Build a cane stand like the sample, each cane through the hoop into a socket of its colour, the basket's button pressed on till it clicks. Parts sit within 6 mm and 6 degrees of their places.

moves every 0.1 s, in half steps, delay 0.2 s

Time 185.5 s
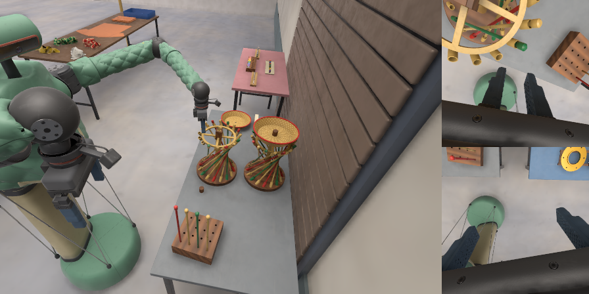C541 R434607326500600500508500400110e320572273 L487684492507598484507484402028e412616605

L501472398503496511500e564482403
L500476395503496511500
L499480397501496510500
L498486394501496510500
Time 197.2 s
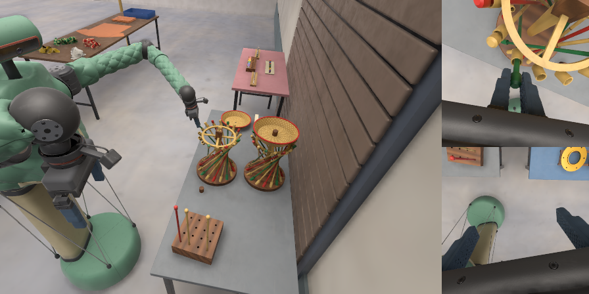C541 R434607326500600500508500400110e320573273 L478704531528596500505499400015e385629629

L506508501
hold
hold
L495494502
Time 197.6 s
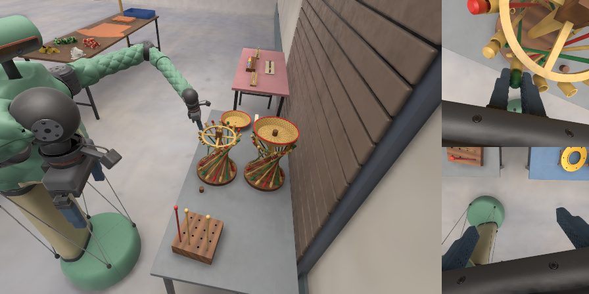C541 R434607326500600500508500400110e320573273 L481708532527596500504499400026e387631628

L483474498
L473454487
L474448461498498504500e522480485
L481452430498498508500e551476464
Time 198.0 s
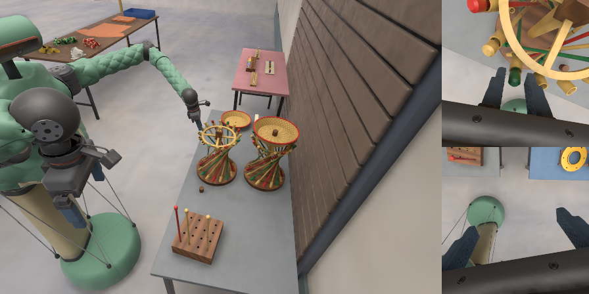C541 R434607326500600500508500400110e320573273 L480706531527596500504499400028e387630628

L492454409499496511500e572472448
L495454400498494512500
L495452395498494512500
L493452396498496512500
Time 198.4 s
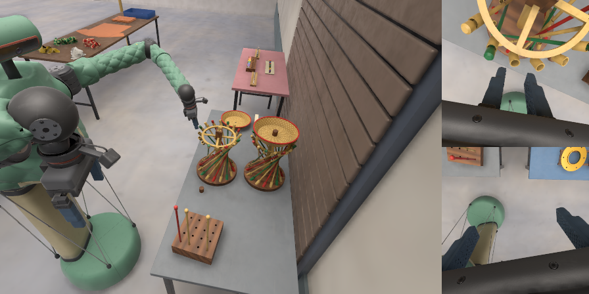C541 R434607326500600500508500400110e320573273 L476696518523597499506498400028e395625622

L489452399498496512500
L491450399498494512500e572474421
L492452398498494512500e571474416
L495454392496496512500e569478410
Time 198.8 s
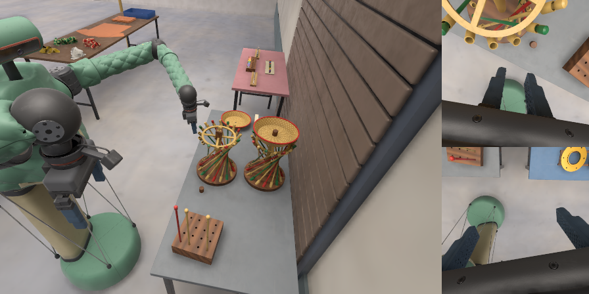C541 R434607326500600500508500400110e320573273 L475686495513599499510498401028e410620608

L495464395496496512500e564490412
L496464391497494514500e564492403
L495472392498494512500e560492398
L496480391498496512500
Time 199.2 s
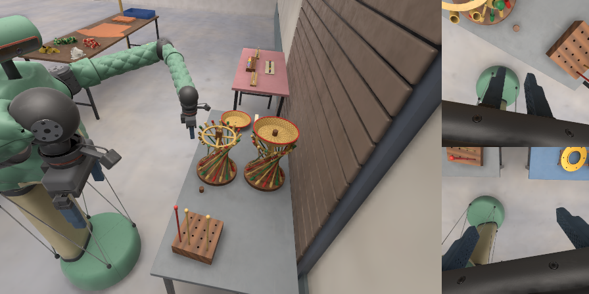C541 R434607326500600500508500400110e320572273 L474677472504600498514497401028e424614590

L496484389496496512500
L497492387495494513500
L499500388498494512500e547514384
L502508387498494512500e542520384
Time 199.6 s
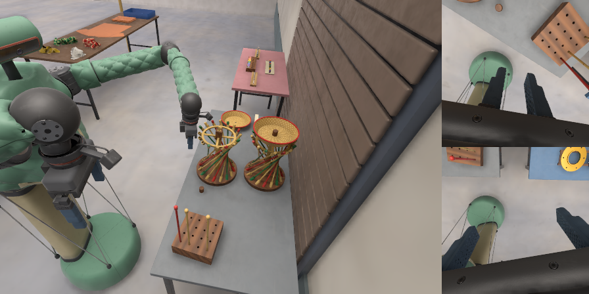C541 R434607326500600500508500400110e320572274 L473673447494600496519498402028e435613569

L503512390496494512500e536526388
L502516392496494512500e532528383
L501516389498494512500
L501514389498494512500
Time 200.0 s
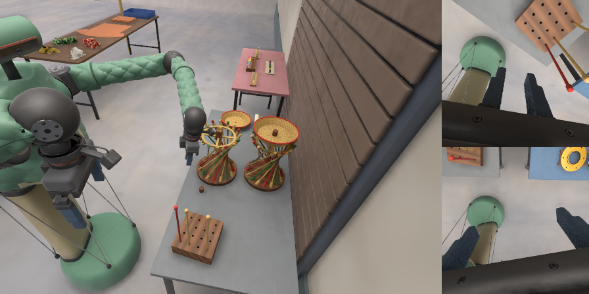C541 R434607326500600500508500400110e320572274 L474675423484599494523498403028e443616547

L502514387496494512500
L504516393496496512500
L501528405496496512500
L500536420498496508500
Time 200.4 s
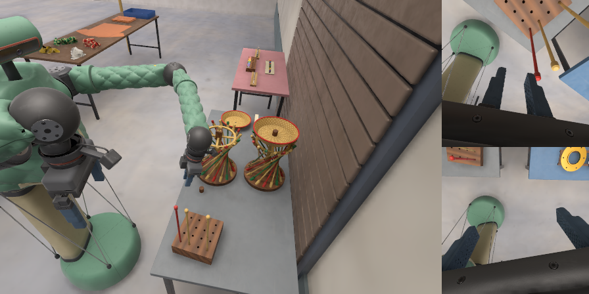C541 R434607326500600500508500400110e320572274 L474678398475597492528500404028e447621523

L498540449498496504500
L498534478497498501500e499526461
L498520499
hold
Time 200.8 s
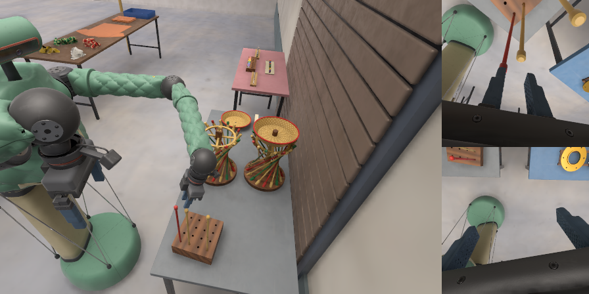C541 R434607326500600500508500400110e320572274 L475686380469594491530501405028e447629505

L496500503500500500500
hold
L498500499
L497520501
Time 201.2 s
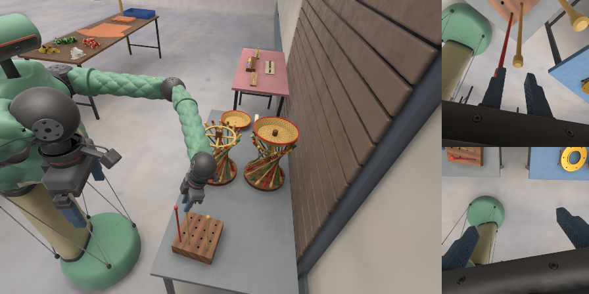C541 R434607326500600500508500400110e320571273 L475689380468594490531500405028e447630504

L499538502
L499542502
L497532501
L496518503
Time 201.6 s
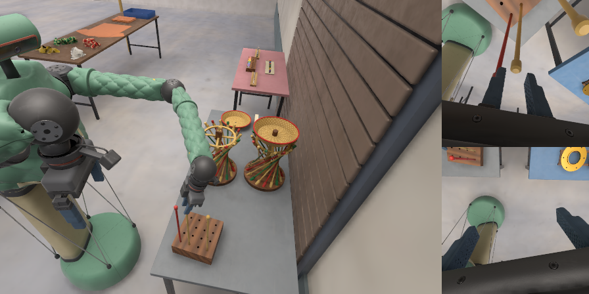C541 R434607326500600500508500400110e320571273 L475694379468594490530500405028e447633504

hold
hold
L497496501500500500480
hold
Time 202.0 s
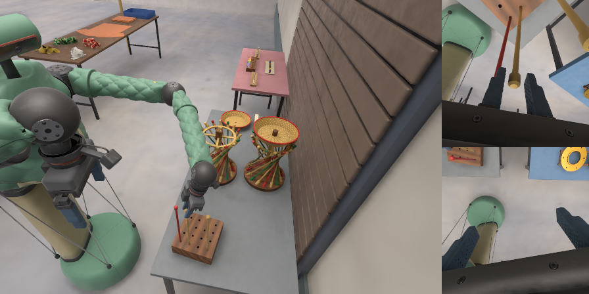C541 R434607326500600500508500400110e320571273 L475699379468594490531500405028e447635504

hold
hold
L498492504
L496468503
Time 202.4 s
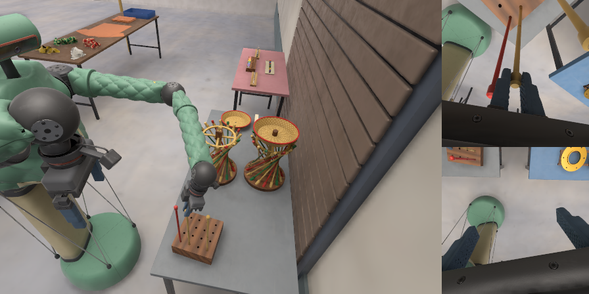C541 R434607326500600500508500400110e320571273 L475699379468594490531500405015e447635503

L496440503
L496418503
L494406506
L488412518501500498500
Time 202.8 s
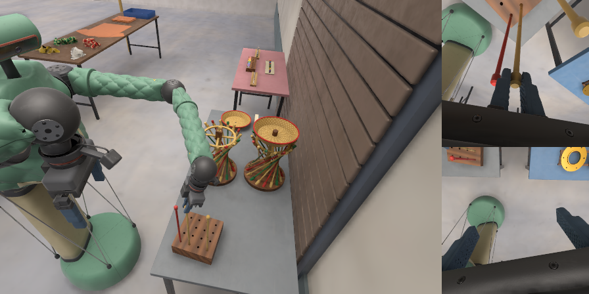C541 R434607326500600500508500400110e320571273 L475691379468594490531500405015e447632504

L476430535503502495500
L461442559504502493500e499458545
L451452578505502491500
L446456587506502489500
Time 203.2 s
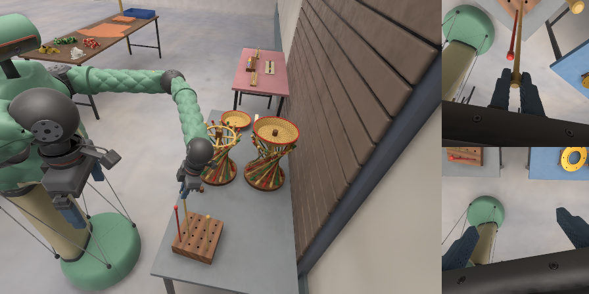C541 R434607326500600500508500400110e320571273 L472674384471595491530500405015e447622509

L442456589506502489500
L444458586506502489500
L444458586507502490500
L444456586507502490500e482458567
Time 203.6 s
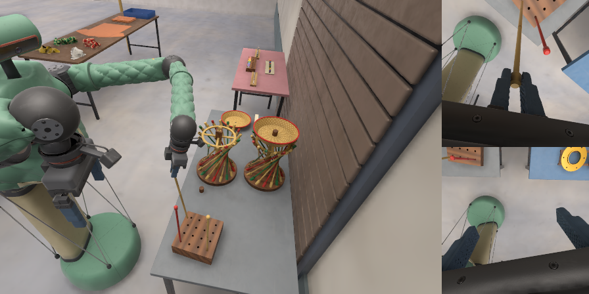C541 R434607326500600500508500400110e320571273 L461665402479598495529501404015e446612527

L443458588506502489500e478458570
L443458588506502489500e475462566
L445458589507504490500e474466565
L448456592507504490500e469466570
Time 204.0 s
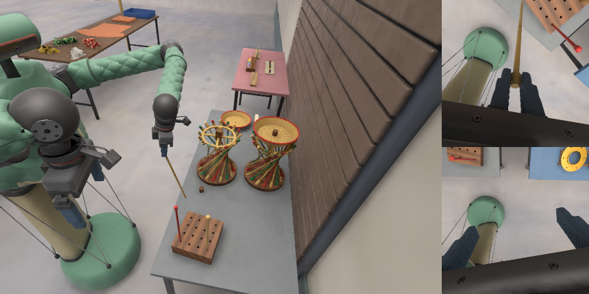C541 R434607326500600500508500400110e320571273 L449656421487599499528503404015e441602545

L452458592506502489500
L456458594507502488500
L458456598508502489500
L463460598508502489500e454470573
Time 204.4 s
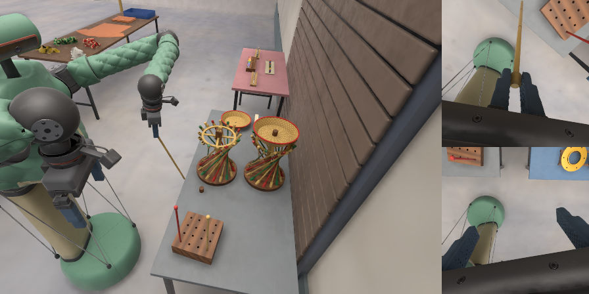C541 R434607326500600500508500400110e320571273 L439648440496600504526505404015e434594562

L467462598507502488500e448472574
L471460605507502488500
L473462604507502488500
L480462605509502487500e439492579
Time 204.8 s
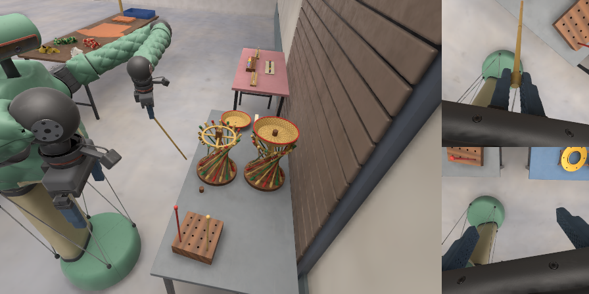C541 R434607326500600500508500400110e320571273 L432639461505599509525507403015e422587580

L483464607509502487500e433492577
L486466602507502488500e432500575
L490472599507502488500e433508573
L499490586506502489500
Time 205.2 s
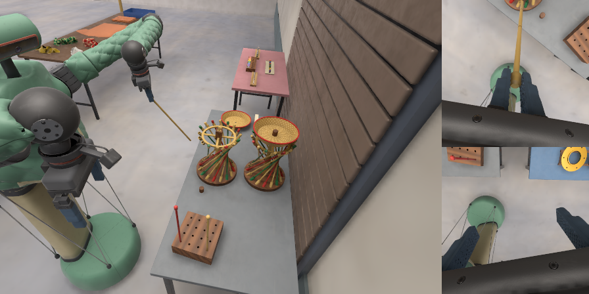C541 R434607326500600500508500400110e320572273 L428632484515598514524510403015e408585599

L508510566506502494500
L514524542
L514528521501500498500
L507518508
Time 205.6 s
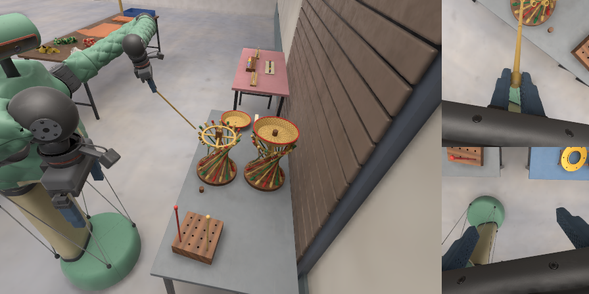C541 R434607326500600500508500400110e320572273 L429632500522596517523512403015e395588613

hold
hold
hold
hold
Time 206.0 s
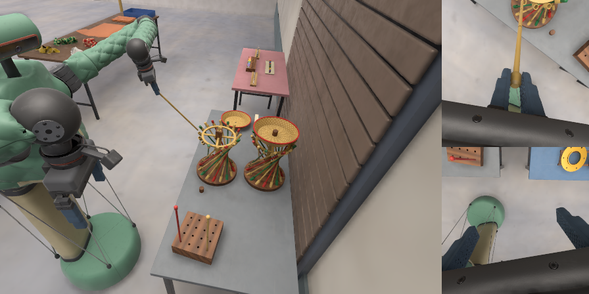C541 R434607326500600500508500400110e321572273 L431635501522596517523512404015e394591615

hold
L505508496501500498500
L509520491
L512528495e518510487
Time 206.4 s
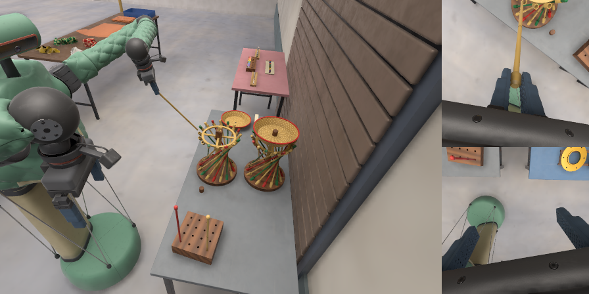C541 R434607326500600500508500400110e321572273 L431635501522596517524512404015e394591615

L518532505
L528544515500500500500
L538564523
L547578527
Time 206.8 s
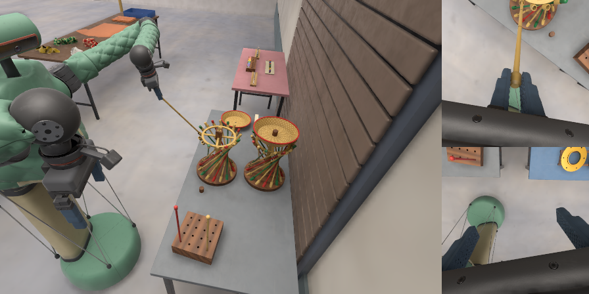C541 R434607326500600500508500400110e321572273 L435642500523596518524512404015e397593614

L553584529e509548505
L555586530
L555584530
L555586530
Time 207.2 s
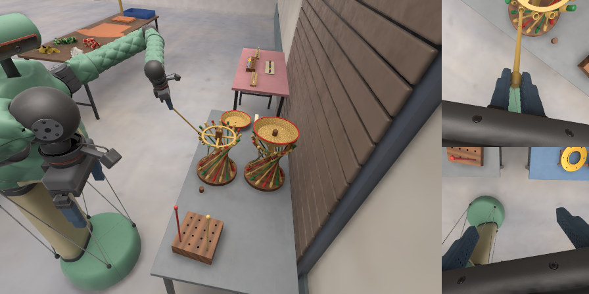C541 R434607326500600500508500400110e321572273 L446659506522596518524513404015e398603616

L553584529
L555586530e511540497
L555586530
L551582528
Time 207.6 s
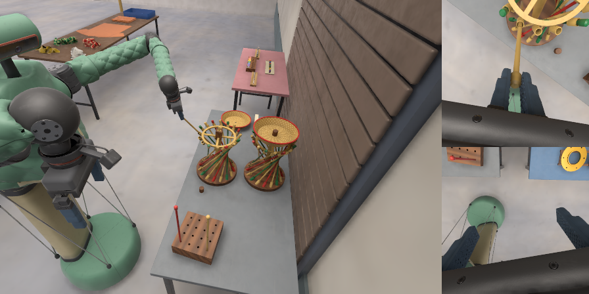C541 R434607326500600500508500400110e320572273 L459679511522596518524513404015e399614618

L547576526
L539562521
L528544515
L513522509
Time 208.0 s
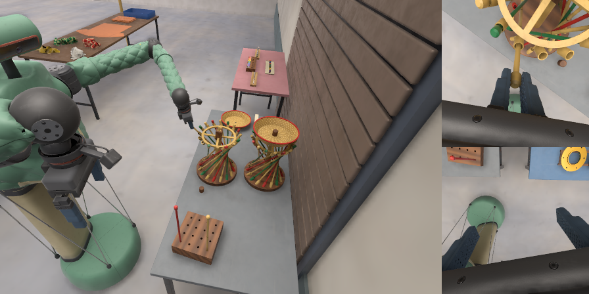C541 R434607326500600500508500400110e320572273 L470697517522596518524513404015e400623618

hold
hold
hold
hold
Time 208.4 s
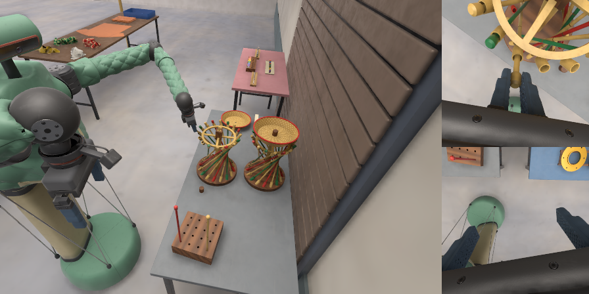C541 R434607326500600500508500400110e320572273 L473701518522596518524512404015e401626618

hold
L509510505
L516524509
L518528512
L517526511500500500513
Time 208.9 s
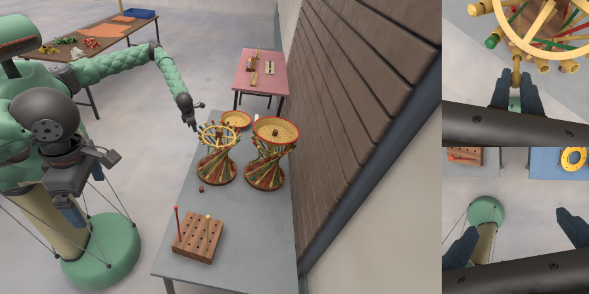C541 R434607326500600500508500400110e320572273 L474702519522596518523512404015e401627617

L510516507
hold
hold
L494492499
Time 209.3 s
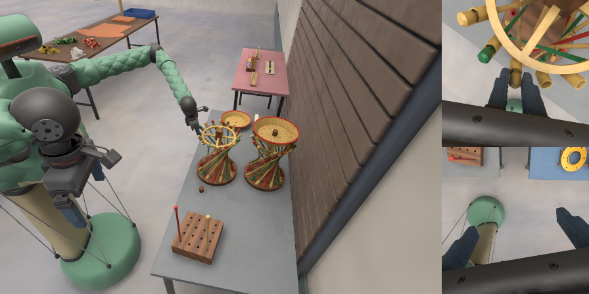C541 R434607326500600500508500400110e320572273 L478708520522596518523513404027e402629617

L484476491
L474462481497498501500e510478490
L470460454496494503500e528480474
L474468427494492506500
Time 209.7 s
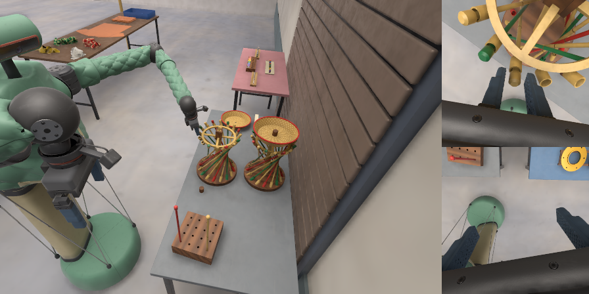C541 R434607326500600500508500400110e320572273 L477706519522596518523513404028e402629617

L477482408493490510500
L480478398490488510500
L479480396490486510500
L479480396490486510500e561502429
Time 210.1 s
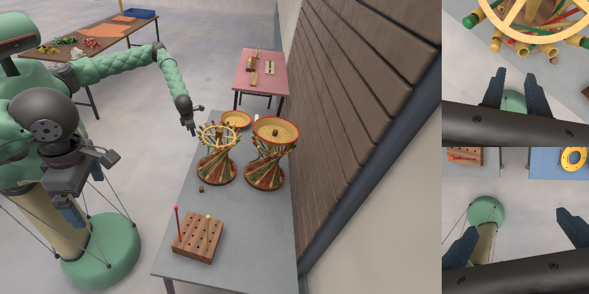C541 R434607326500600500508500400110e320572272 L471699505517597515528510405028e409626610

L478480397490488510500e560502423
L478478397490488510500e556504421
Re514496503 L480478394490488510500e555508420
L482480395490488510500e551510423
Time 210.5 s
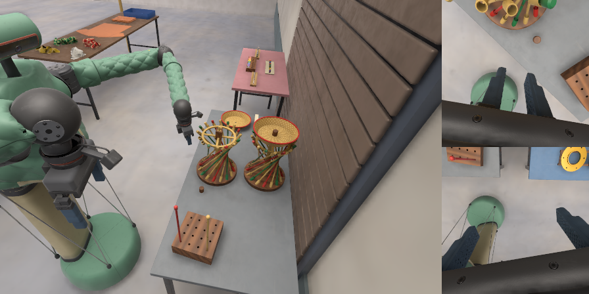C541 R434607326500600500508500400110e320572273 L467696482508599510537506407028e421626596

L486480395490486510500
L488486396490486510500
L491480395490488510500
L492480393490488510500
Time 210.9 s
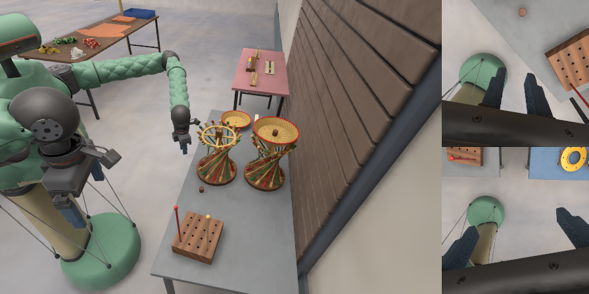C541 R434607326500600500508500400110e320572273 L463692459499600503546503411028e432627579

L494482394490486510500
L497482396488486509500e532514411
L500484395488488509500e530514407
L503484394490488510500e528516406
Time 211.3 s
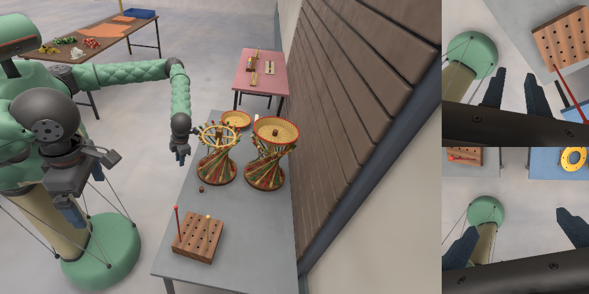C541 R434607326500600500508500400110e320572273 L462688435491600496554502416028e440629561

L504484393490488510500
L503482394490488510500
L502484396488486509500
L503486397489486508500
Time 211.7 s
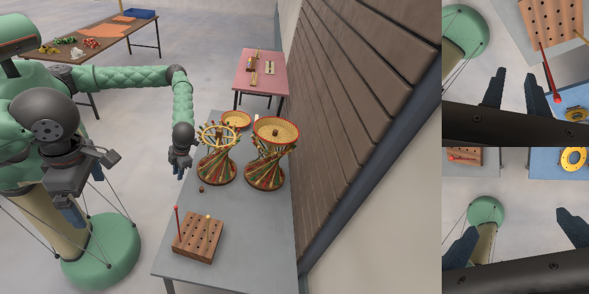C541 R434607326500600500508500400110e320571273 L463685412484598488562501421028e445631542

L503498406491488509500
L502512421492490507500
L501524453494494503500
L500526479
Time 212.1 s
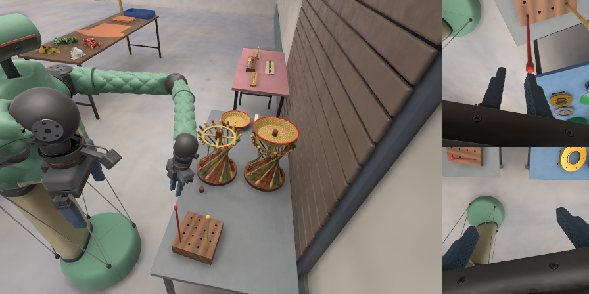C541 R434607326500600500508500400110e320571273 L464684389478595479569500428028e447635524

L499518497
hold
hold
hold
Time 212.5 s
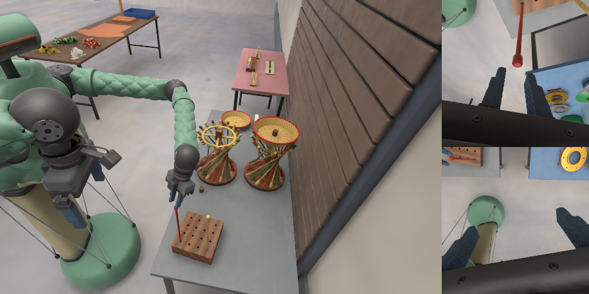C541 R434607326500600500508500400110e320571273 L464689382477594477571500429028e447640519

hold
hold
L497518501
L497540501
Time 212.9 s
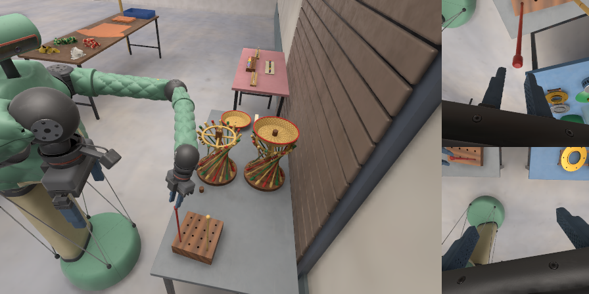C541 R434607326500600500508500400110e320571273 L464689382477594476571500429028e447640519

L499544502499500502500
L499534502
L497518501
hold
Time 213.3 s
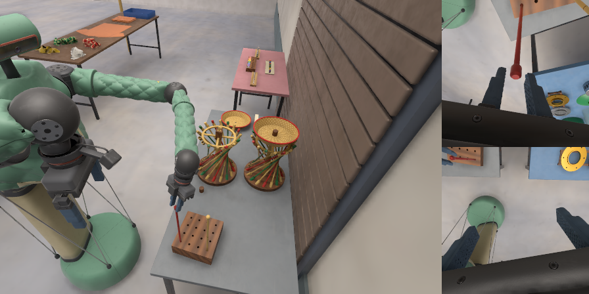C541 R434607326500600500508500400110e320571273 L464696382476594476571500429028e447644519

hold
L496496503500500500480
hold
hold
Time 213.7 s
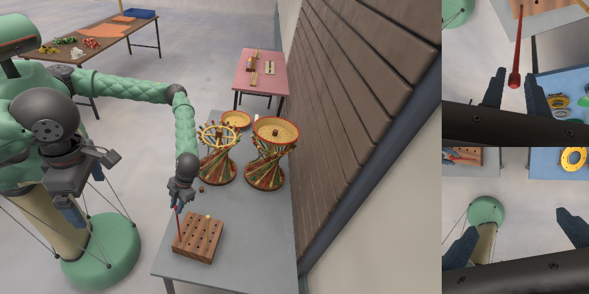C541 R434607326500600500508500400110e320571273 L464699382476594476571500429028e447645519

hold
hold
hold
L496482503
L496456503
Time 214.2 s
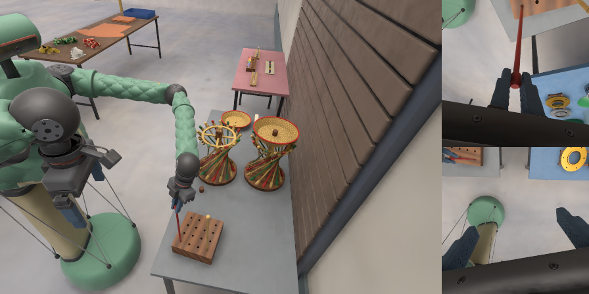C541 R434607326500600500508500400110e320571273 L464699382476594476571500429014e447645519

L498428504
L496412503
L493404508501500498500
L489400521502500496500
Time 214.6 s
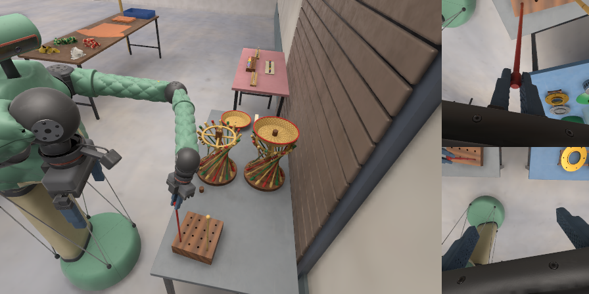C541 R434607326500600500508500400110e320571273 L464691382476594476571500429014e447641519

L483408541506498494500e498436520
L475420564509498491500e496438537
L467430578510498490500e493442546
L466436584510498490500e490446552
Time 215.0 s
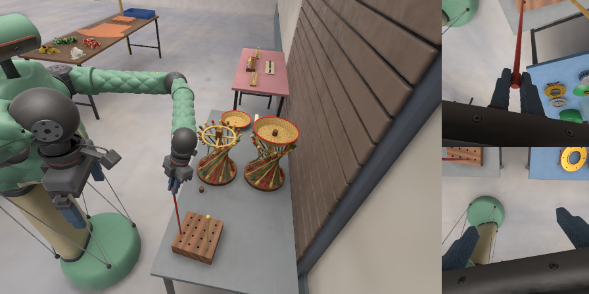C541 R434607326500600500508500400110e320571273 L463671386479595478571500430014e447628523

L467442587513498489500e488452552
L469442590513498489500e485452553
L470446589513498489500e481450556
L470446593514498487500
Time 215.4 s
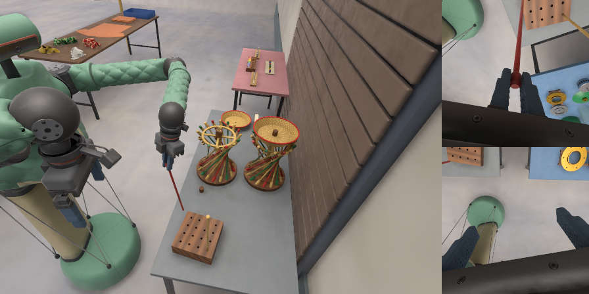C541 R434607326500600500508500400110e320571273 L456657404488598485572499431014e445615537

L471450596514498487500
L473452597514498487500
L473452599514498487500
L474454598516498488500
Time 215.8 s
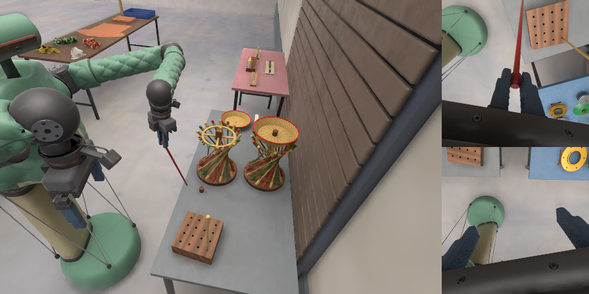C541 R434607326500600500508500400110e320571273 L451646423498600494573498432014e439603552

L474456602517496486500
L476460599515496485500e460462560
L477460601515498485500e456462565
L478462600514498487500e446446562
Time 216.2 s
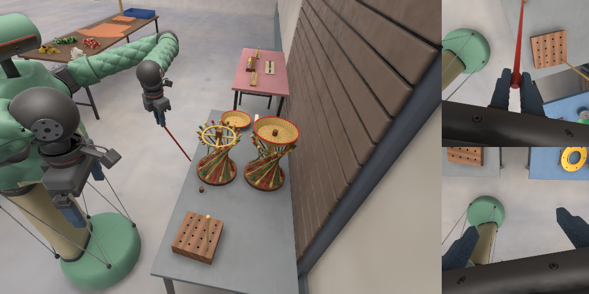C541 R434607326500600500508500400110e320571273 L446637444508600505574498433014e432594567

L483474591513498489500e443440555
L491494575509498491500e457470545
L499516552507498495500e482504529
L507526533
